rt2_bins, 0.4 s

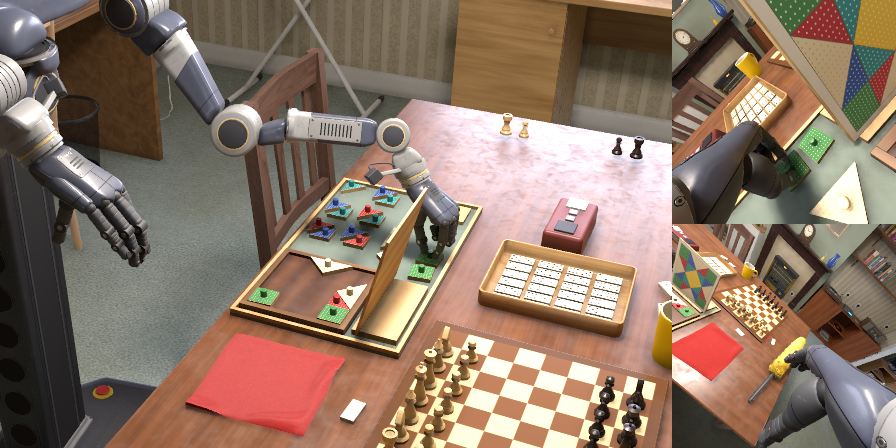R 324 -449 362, 0 0 -100, 100 0 0, 96, tips 15 -12 123, 21 106 124, 4 106 125, -13 107 122, -28 104 102. L 679 178 32, 0 0 -100, -92 40 0, 3, tips 15 -32 124, 16 -56 126, 6 -44 74, -10 -40 66, -21 -39 59. Base. Camera 873 -1413 1024, -20 84 -51, 97 25 2

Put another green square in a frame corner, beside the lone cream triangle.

0 128 128 128 128 128 128 0 128 128 128 128 128 128 128 128 128 128 128 128 128 128 128 125 127 142 128 128 128 255 128 127 128 128 129 128 128 128 125 128 128 126 128 128 126 128 128 128
